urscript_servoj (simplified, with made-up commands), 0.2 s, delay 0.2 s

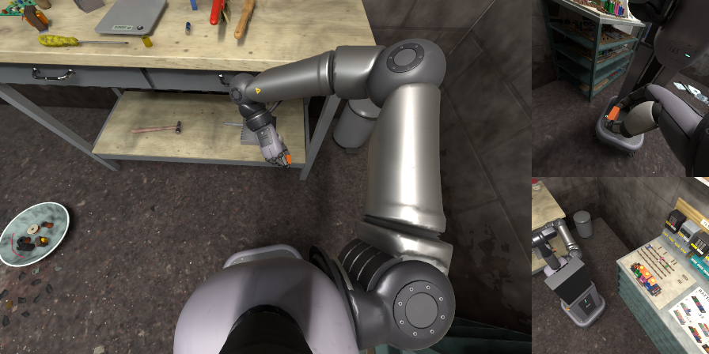R joints 114 22 54 95 136 104 73, 371 -116 796, -6 -50 -87, -99 11 1, 14, tips 13 21 105, 13 58 105, 6 38 53, -8 37 46. Torso joints 594. Base. Head -10 64. Camera 112 -12 1246, 43 -8 -90, -17 -98 0
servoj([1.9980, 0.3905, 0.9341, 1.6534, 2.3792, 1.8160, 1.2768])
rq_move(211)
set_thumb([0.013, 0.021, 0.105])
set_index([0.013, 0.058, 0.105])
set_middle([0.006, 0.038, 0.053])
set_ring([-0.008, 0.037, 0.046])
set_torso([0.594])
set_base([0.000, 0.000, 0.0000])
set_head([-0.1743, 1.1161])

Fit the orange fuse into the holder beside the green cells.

servoj([2.0050, 0.3912, 0.9384, 1.6526, 2.3850, 1.8243, 1.2782])
rq_move(255)
set_thumb([0.014, 0.031, 0.102])
set_index([0.014, 0.049, 0.103])
set_ring([-0.008, 0.036, 0.047])
set_torso([0.639])
set_base([0.000, 0.000, 0.0001])
set_head([-0.1731, 1.1159])
